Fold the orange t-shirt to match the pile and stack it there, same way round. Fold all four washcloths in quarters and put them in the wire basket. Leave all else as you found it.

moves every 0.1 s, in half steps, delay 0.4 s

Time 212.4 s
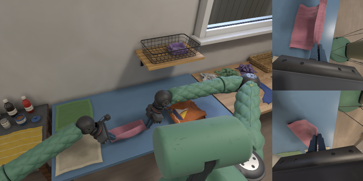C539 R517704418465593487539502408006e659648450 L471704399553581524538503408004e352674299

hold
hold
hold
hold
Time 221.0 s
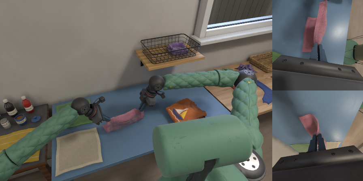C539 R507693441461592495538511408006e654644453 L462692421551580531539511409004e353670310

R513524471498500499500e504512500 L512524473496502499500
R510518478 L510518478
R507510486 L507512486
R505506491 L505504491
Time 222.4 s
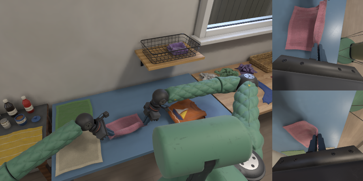C539 R513706427463592492538507408006e657649451 L467705408552581528538507408004e353675302

R488498527494498498500 L488500526494498498500
R486500533494498498500 L485502529493498497500
R485502535494498498500 L484500530493498497500
R485502535494498498500 L484500532494498498500
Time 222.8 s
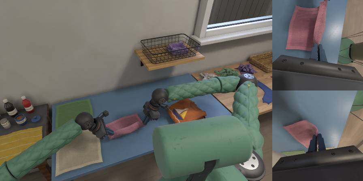C539 R512706428463592491538506408006e657649452 L466705409552581528539506408004e353675303

R485502535494498498495 L486504533494498498500
R485504535494498498500 L486506531493498497500
R485508535494500498500e472508511 L487510529493498497500
R487512536494500498500e474508512 L484514530494498498500
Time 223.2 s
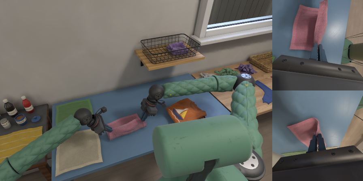C539 R509707436465593486540501408006e654650453 L463706416553581524540501408004e354675306

R487514534494498498500e472510511 L485516529494498498500
R486518531494498498500 L486520527494498498500
R487518529495498496500 L486520525494498498500
R490522526495498496500 L489520524494498498500
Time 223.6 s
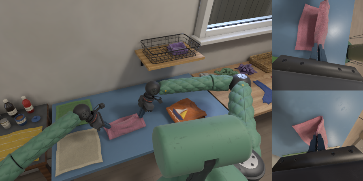C539 R505708444467592481541496409004e650651455 L460708423555581521541496409004e355677311

R491524524494498498500 L492522522496498499500e509512522
R490526522496500499500 L493526519496498499500e508510520
R490526520496500499500 L493526514
R494528517496500499500 L493524512496498499500
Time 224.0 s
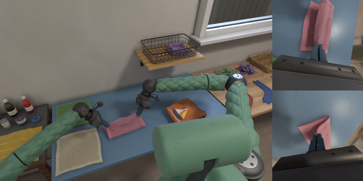C539 R502713451469592477542491410004e645653457 L456712429556581518542491410004e356679315

R496524511 L495520509
R497518507498498499500 L497518507498500499500
R499510504 L499512504498500499500
R501506503 L500506500
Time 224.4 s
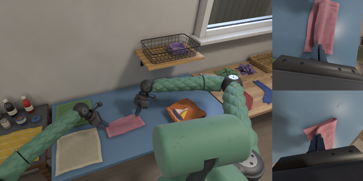C539 R500719456471592473543488410004e642656458 L454718434557581517543488411004e357681317

hold
L503498499
hold
R501498498
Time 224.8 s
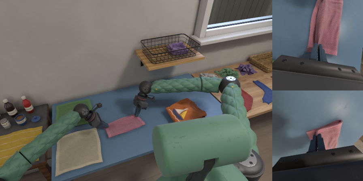C539 R499723458471591472543486411004e640659459 L453723436557580516543486411004e358683318

hold
hold
R499496502500500500510 L499496502500500500510
R499496504500500500515 L498496506500500500514
